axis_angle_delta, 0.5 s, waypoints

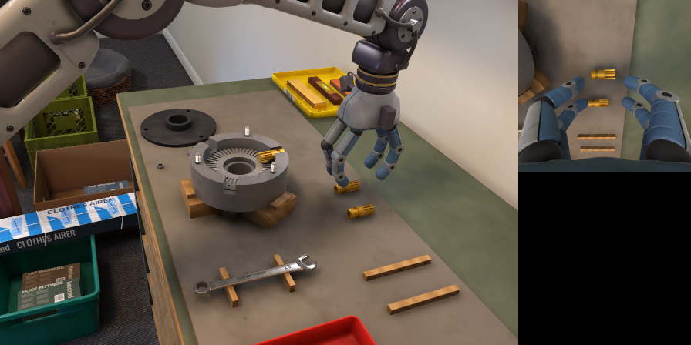R 1010 149 70, -1 0 -100, 100 0 -1, 55, tips 18 -36 147, 18 35 147, -18 35 147, -18 -35 147. Base. Camera 617 -377 483, 31 77 -56, 94 -35 4

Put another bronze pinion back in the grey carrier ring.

position: -0.3 -0.1 -3.6; rotation: 0.02 -1.00 -0.03 0.2; gripper: 5.5; thumb: 0.0 0.0 0.0; index: 0.0 0.0 0.0; middle: 0.0 0.0 0.0; ring: 0.0 0.0 0.0
